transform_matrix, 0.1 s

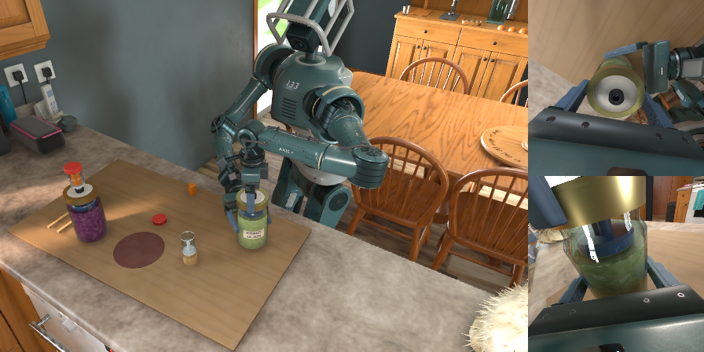R 353 303 81, -1 98 -18, 100 1 0, 93. L 354 300 180, 0 0 -100, -44 -90 0, 91. Base. Camera 685 1143 901, -33 -75 -58, -92 39 2
right matrix: -0.007 1.000 -0.014 0.353 0.184 0.015 0.983 0.303 0.983 0.005 -0.184 0.081; gripper: 0.093
left matrix: 0.900 -0.435 -0.004 0.354 -0.435 -0.900 0.000 0.300 -0.003 0.001 -1.000 0.180; gripper: 0.091
base: 0.000 0.000 0.000

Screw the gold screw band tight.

right matrix: -0.007 1.000 -0.015 0.353 0.178 0.016 0.984 0.302 0.984 0.005 -0.178 0.081; gripper: 0.083
left matrix: 0.886 -0.463 -0.003 0.354 -0.463 -0.886 0.001 0.300 -0.004 0.001 -1.000 0.180; gripper: 0.085
